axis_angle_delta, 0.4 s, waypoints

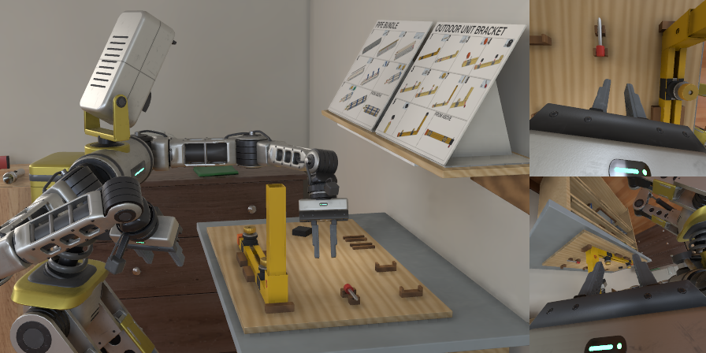R 264 -388 989, 13 71 -70, -98 18 0, 51. L 547 -37 893, 6 -39 -92, -100 -7 -4, 26. Base. Camera 603 -1710 1431, -11 97 -21, 99 11 -1

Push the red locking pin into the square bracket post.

right position: 0.0 0.0 0.0
left position: 4.5 -4.2 -0.6; rotation: -0.56 0.05 0.82 13.4; gripper: 2.6
base: 0.0 0.0 0.0
